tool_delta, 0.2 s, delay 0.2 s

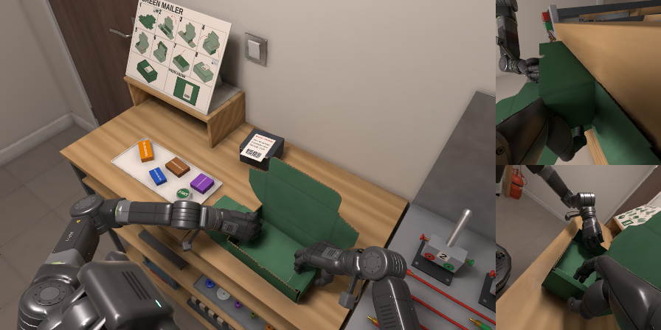R 157 819 392, -14 99 5, -76 -14 63, 35, tips 15 23 124, 24 73 125, 7 74 125, -10 41 62, -21 39 57. L 21 835 565, 52 51 68, -77 -5 63, 0, tips 18 -34 107, 20 -48 107, 6 -47 65, -10 -43 56, -22 -42 51. Base. Camera 1686, 0 73 69, 100 0 0

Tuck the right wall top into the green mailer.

R499497502502500500492t500503499i500494499m500496499r500500500l501500500 L504500503500497500500t498484491i503514488m500501499r500500500l500500500
